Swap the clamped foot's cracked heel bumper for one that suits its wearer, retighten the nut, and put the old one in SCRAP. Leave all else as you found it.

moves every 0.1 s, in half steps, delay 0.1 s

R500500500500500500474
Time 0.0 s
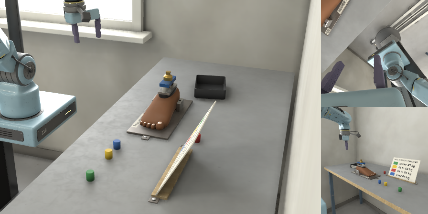C524 R435601593506600499426504433072e354558573

R503502517502518501500
R505508543503548499500
R511510562503570499500e508456560
R514512570504582500500e512446582
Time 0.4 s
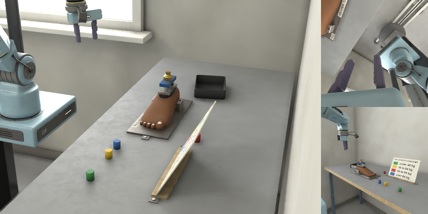C524 R436602599506600499413505452046e355555576

R517512572506586501500
R520512571506588501500
R524512573504592500500
R529514571504596500500e533464591
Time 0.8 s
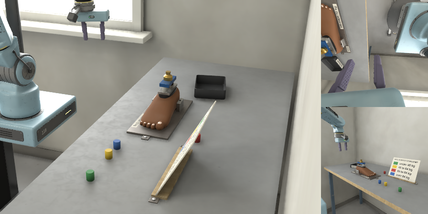C524 R440604614505600500401505514046e359545594

R533514568504600500500e537470591
R537514564504602500500e541476592
R543514560504606500500e546480595
R549516554506608501500e550486591
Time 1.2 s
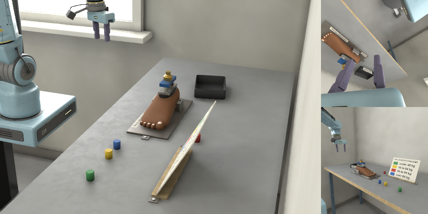C524 R447607629504600499438503578046e366538614

R552516544506610501500
R556516535504610500500
R559514525504610500500
R561514517504612502500
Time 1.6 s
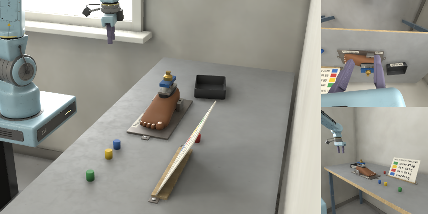C524 R461611639503600500526499597046e382536637

R564516506504614502500e568516577
R565516495503610499500e569522576
R564516483503610499500e573530573
R566516471504612502500
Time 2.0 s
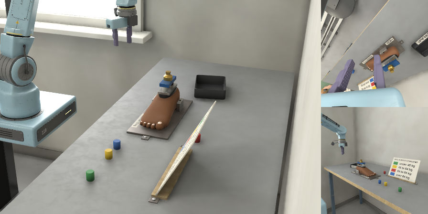C524 R473614638502600500585498553046e393539650

R568516458504610502500
R568516449502612501500
R568518445500612500500
R567518444501610498500
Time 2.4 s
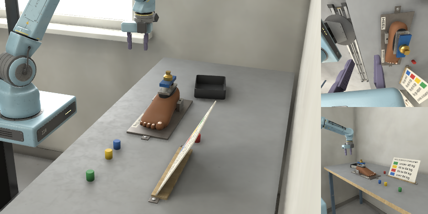C524 R488617629500600500596499472046e413549663

R565516443503612499500e598572518
R559516445502610501500
R557518450502608501500
R550516458500596500500
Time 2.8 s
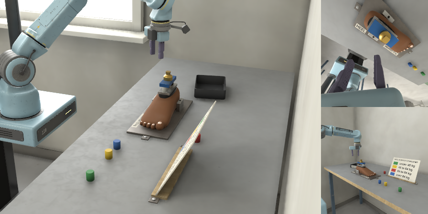C524 R503621616500600500534500406046e439569666

R539510468500574500500
R525508481500548500500
R509502491501522498500
hold
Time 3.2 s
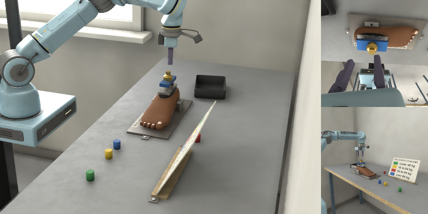C524 R509623611499600500495500400046e446576664

hold
R500500500500500500500
hold
R497508496500500500497
R490530488498500499497
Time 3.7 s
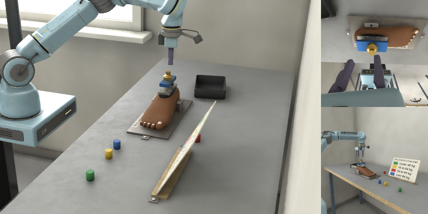C524 R509623611500600500494500400046e447577663

R488548485498500499497
R493554492
R496550498
R499536502
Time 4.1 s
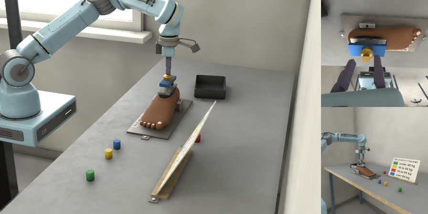C524 R507632609500600500494500400043e448580666

R499522502500500500460
R501510503500500500460
R500502504500500500463
hold
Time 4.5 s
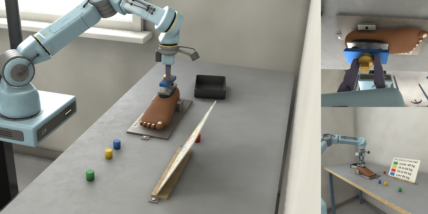C524 R507637610500600500494500400031e449582667

hold
R503500499499482502500e500500496
R505500498499462502500
R507500499500444500500
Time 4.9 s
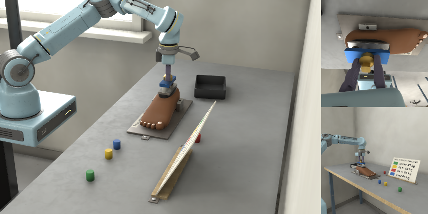C524 R507637610500600500499500400030e449582667

R509500500500430500500
R510500503500414500500
R511500505500402500500
R510500507500398500500
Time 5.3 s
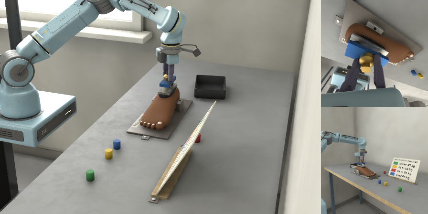C524 R509637610500600500549500413030e447576662

R508500511500396500500e487474473
R505500512500394500500e486476475
R503500513500394500500e485474472
R500500513500394500500
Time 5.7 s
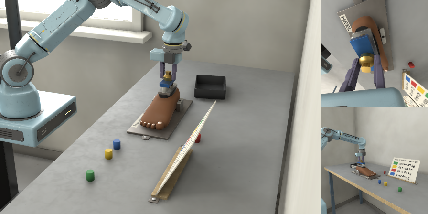C524 R511637613500600500598500482030e443569654

R498500513500394500500
R494500512500394500500
R493500510500396500500
R491500509500396500500
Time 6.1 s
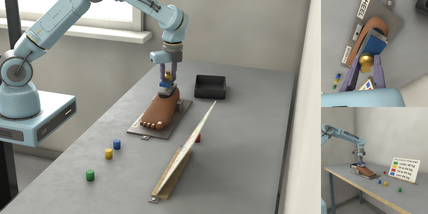C524 R511637615500600500587500550030e440565649

R487500507500394500500e480480477
R487500504500396500500
R486500502500394500500
R485500499500392500500
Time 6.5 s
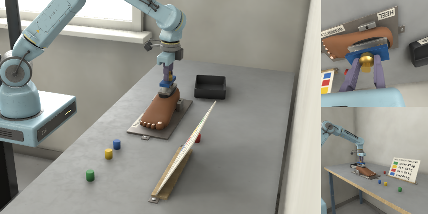C524 R508637617500600500526500596030e436560643

R484500496500394500500
R486500493500396500500
R487500491501398498500
R489500490501410498500
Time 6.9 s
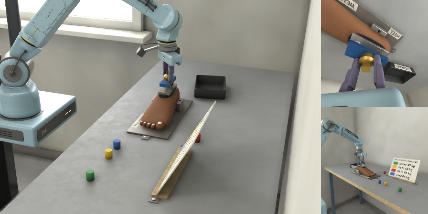C524 R506637617499600500449500586030e432557636

R492500489500422500500e493494483
R494500490500438500500
R497500492500454500500
R498500495500476500500
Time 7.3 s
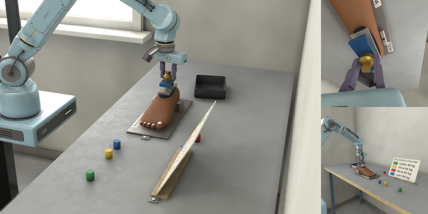C524 R504637615500600500409500542030e431555631

hold
hold
R498500499500502500513
R496500498
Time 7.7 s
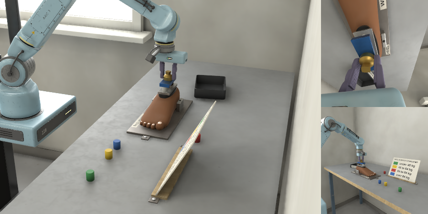C524 R504637615500600500405500531030e430555630

R496500500
R496502503
R498504504
R498508504
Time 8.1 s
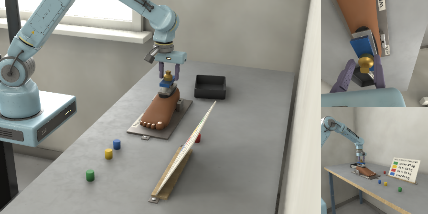C524 R503637615500600500405500532044e430555630

R499512502
R502514501500500500485
R503510499
R503504499
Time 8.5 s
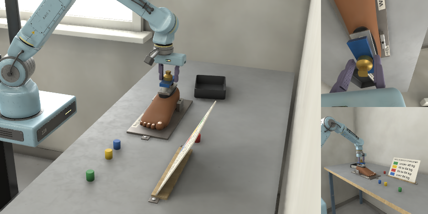C524 R503640615500600500405500532039e431556630

R503502499
hold
R501502498500500500493
R500502500500500500504
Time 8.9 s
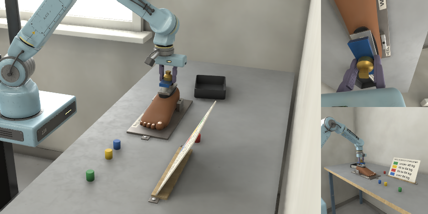C524 R503640615500600500405500532034e431556630

hold
hold
R501500503500522500500
R504500506500546500500
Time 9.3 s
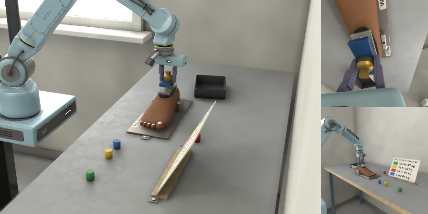C524 R503640615500600500406500534034e431556631

R504502509500564500500
R507502508500576500500
R509502509499582502500
R512502508499584502500
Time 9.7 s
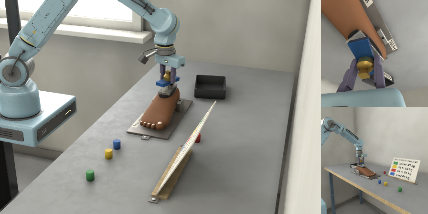C524 R504640617500600500429500570034e432556634

R512502506500586500500
R512502504500584500500e515514532
R513502502500580500500
R511502501499576502500
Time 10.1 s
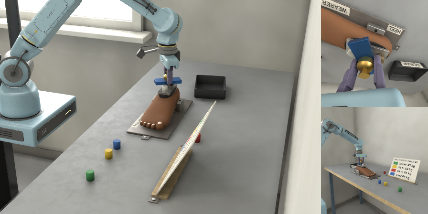C524 R507640618500600500484500599034e435559640

R510500498500560500500
R507500499500542500500
R503500499500522500500
hold
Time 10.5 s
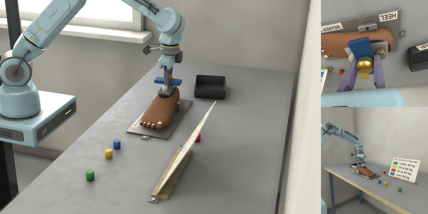C524 R509640618500600500529500596034e437561644

hold
R499500502500498500510
R501498503500500500508
R501486503
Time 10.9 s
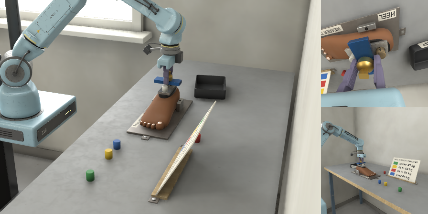C524 R509640618500600500532500595036e437561644

R503476504500506500500
R507478499500534500500
R512488495500566500500
R511496492502586501500
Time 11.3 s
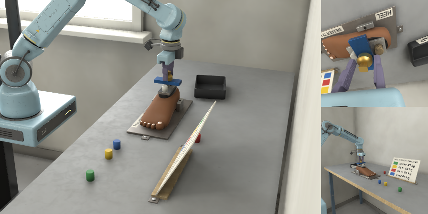C524 R510636618500600499549500587042e438562646

R512498490500592500500e519522525
R510500485500596500500e521526529
R507500486500596500500
R504498484500598500500
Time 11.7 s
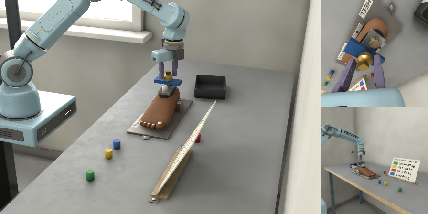C524 R512636616500600500590500544042e441566650

R502500487500592500500
R502500501501572498500
R503502515501552498500
R507502530500528500500
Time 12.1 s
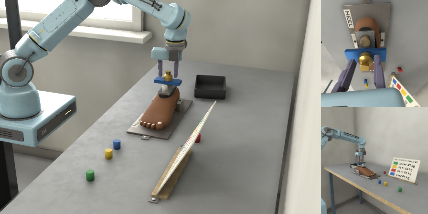C524 R513636614500600500598500480042e444570655

R507502535
R503502524
hold
hold
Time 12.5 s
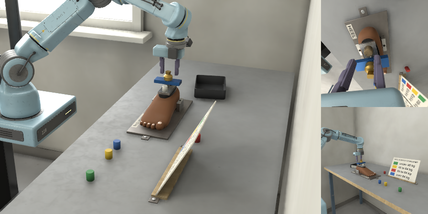C524 R514636620500600499595500468042e443571659

hold
R499520502502498501492
R498540504
R499538502
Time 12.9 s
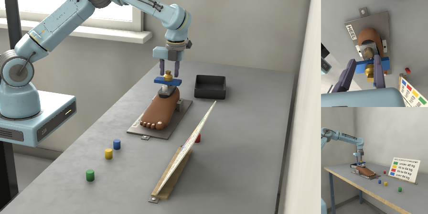C524 R514639620500600500595500469037e444572659

R497524501500500500481
R496512500
R495506502
hold
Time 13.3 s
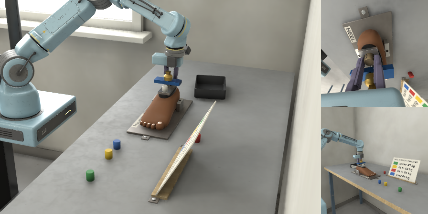C524 R513643621500600500595501469021e445573660

hold
R500480500500500500492e496498503
R500456504
R489444530
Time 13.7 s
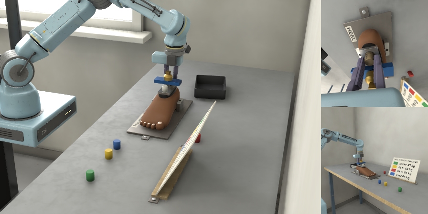C524 R513641621499600500595501469020e444573661

R477454558
R471488579
R469526587
R469554587
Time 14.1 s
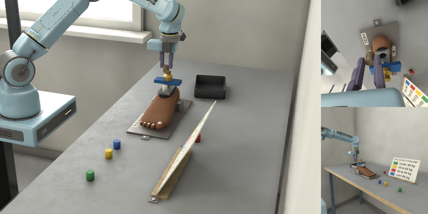C524 R508635634500600500595500469020e437567666

R468566585
R469570579
R471572575e484524559
R479572559
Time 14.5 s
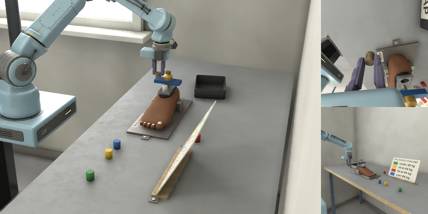C524 R501649652500600500595500469020e431569679

R486568536
R495554515
R498536504
R500520500
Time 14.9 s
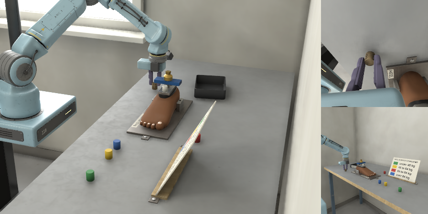C524 R499662659500600500595500469020e431575687

hold
hold
R502502501500500500513
R503500499
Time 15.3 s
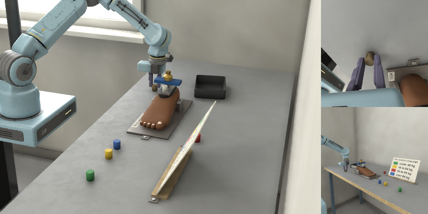C524 R499664659499600500595501469021e432576687

R504480497
R504454493501500498503
R510436476498496499500
R517430453496490498500
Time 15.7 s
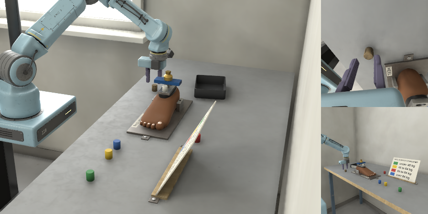C524 R499657658500600500595500469036e431574686

R525428429495486497500
R527430420494484499500
R529432416494484499500
R529432416494484499500
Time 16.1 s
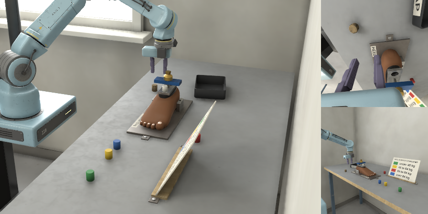C524 R505642643501600496598498479036e432568676

R529432416494484499500e519492449
R530438414494484499500
R531452408492482498500
R533468400492482498500
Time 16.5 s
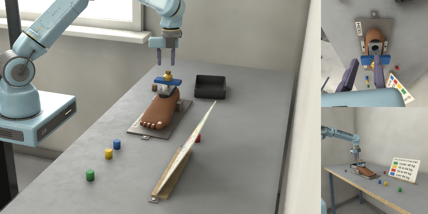C524 R512627621503600491600496494036e438566661

R533494400492482498500
R533514400492480498500
R532534402491480500500
R533550404491482500500
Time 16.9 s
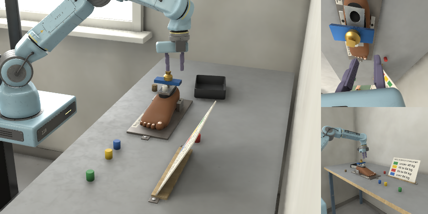C524 R518627602505599487600496507036e444569651

R531558408491484500500
R530558410494484499500
R529560412494482499500
R530560410491482500500
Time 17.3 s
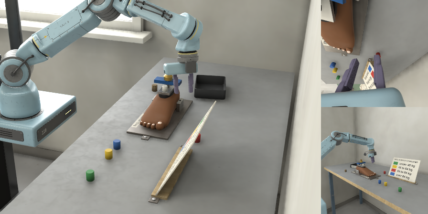C524 R525640582507598482598497520036e453578638

R528558413491484500500
R527554420493486501500
R523546433494488499500
R517532453496490500500
